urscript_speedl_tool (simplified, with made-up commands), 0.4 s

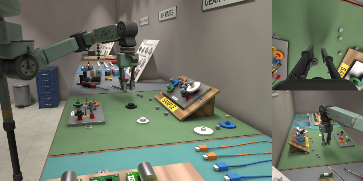R -39 211 961, -1 100 -1, 90 1 43, 24. Base. Camera 1102, 0 23 97, 100 0 0

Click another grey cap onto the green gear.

speedl(in_tool([0.063, 0.184, 0.027, 0.00, -0.01, -0.41]), a=5)
rq_move(203)
set_base([0.000, 0.000, 0.000])
